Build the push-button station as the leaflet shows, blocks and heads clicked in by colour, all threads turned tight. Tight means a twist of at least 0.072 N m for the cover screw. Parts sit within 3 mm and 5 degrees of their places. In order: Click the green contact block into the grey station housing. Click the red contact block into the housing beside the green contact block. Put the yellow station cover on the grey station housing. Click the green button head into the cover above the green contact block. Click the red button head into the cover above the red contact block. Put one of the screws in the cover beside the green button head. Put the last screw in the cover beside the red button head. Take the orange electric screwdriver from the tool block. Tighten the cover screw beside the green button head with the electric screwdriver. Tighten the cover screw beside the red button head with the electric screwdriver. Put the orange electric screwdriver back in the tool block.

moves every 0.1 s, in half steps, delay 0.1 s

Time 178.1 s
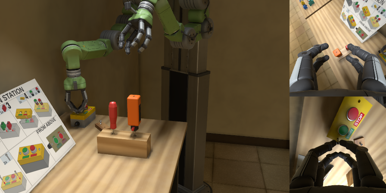C518 R426623579503600500597497525005t518491647i518512647m482507646r482494646e461557648 L488548532466577445433521571048t519532647i518468647m482468646r482532647e544550614

R502512502
R501516504
R499516504t500503499i500495498m500498499r500503499
R501510504t500501500i500498500m500499500r500501500
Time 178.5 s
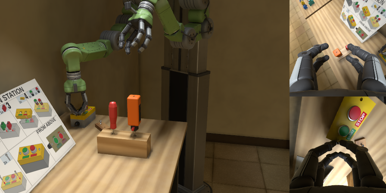C518 R426626579503600500597497525005t518491647i518512647m482507646r482494646e461558648 L488548532466577445433521571048t519532647i518468647m482468646r482532647e544550614

R502502502t500499500i500501500m500501500r500499500
Rt500499500m500501500r500499500
Rt500498500i500502500m500502500r500498500
Rt500497500i500503500m500503500r500497500
